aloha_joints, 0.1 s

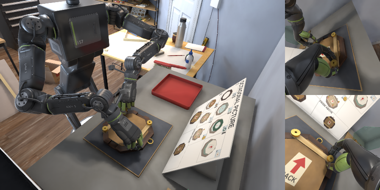R joints 47 31 -43 86 39 -70 21, 599 -182 57, 0 1 -100, 97 25 0, 29, tips 15 25 124, 24 69 125, 6 68 125, -10 40 66, -22 40 58. L joints 72 22 -90 102 57 -53 25, 435 -62 56, 0 1 -100, -48 88 1, 27, tips 15 -26 124, 24 -68 125, 6 -68 125, -10 -41 64, -22 -40 56. Torso joints 462. Base. Camera 876 -457 632, -50 59 -64, 75 67 4
[1.257, 0.384, -1.575, 1.779, 1.001, -0.923, 0.428, 0.28, 0.015, -0.026, 0.124, 0.024, -0.068, 0.125, 0.006, -0.068, 0.125, -0.010, -0.041, 0.064, -0.022, -0.040, 0.056, 0.824, 0.546, -0.753, 1.502, 0.686, -1.217, 0.360, 0.30, 0.015, 0.025, 0.124, 0.024, 0.069, 0.125, 0.006, 0.068, 0.125, -0.010, 0.040, 0.066, -0.022, 0.040, 0.058, 0.462, 0.000, 0.000, 0.000]

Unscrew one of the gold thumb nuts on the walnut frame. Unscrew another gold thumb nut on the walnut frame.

[1.292, 0.384, -1.587, 1.663, 1.374, -0.833, -0.132, 0.28, 0.014, -0.026, 0.124, 0.024, -0.068, 0.125, 0.006, -0.068, 0.125, -0.010, -0.041, 0.065, -0.022, -0.040, 0.058, 0.808, 0.484, -0.753, 1.537, 0.455, -1.364, 0.697, 0.29, 0.015, 0.025, 0.124, 0.023, 0.068, 0.125, 0.006, 0.068, 0.125, -0.010, 0.040, 0.066, -0.021, 0.040, 0.059, 0.462, 0.000, 0.000, 0.000]
